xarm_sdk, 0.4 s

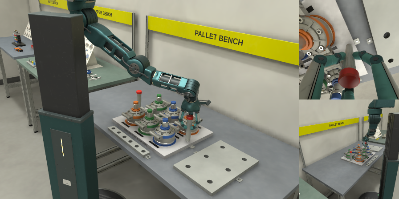R 132 -536 92, 0 0 -100, -100 -9 0, 19, tips 0 -18 152, 16 9 152, -15 9 152. Base. Camera -1043 -757 764, 85 32 -41, 36 -93 2
arm.set_servo_cartesian([131.7, -536.2, 92.1, 179.9, 0.0, -85.0])
arm.set_gripper_position(111)
arm.move_thumb(0.0, -17.9, 151.6)
arm.move_index(15.6, 9.0, 151.9)
arm.move_middle(-15.4, 8.9, 152.0)
base.move(0.0, 0.0, 0.0)

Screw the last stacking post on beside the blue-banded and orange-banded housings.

arm.set_servo_cartesian([132.0, -535.6, 88.3, 179.9, 0.0, -85.0])
arm.set_gripper_position(25)
arm.move_thumb(0.0, 4.0, 138.9)
arm.move_index(-12.2, -7.3, 132.1)
arm.move_middle(12.6, -7.1, 133.0)
base.move(-0.3, 0.0, 0.0)
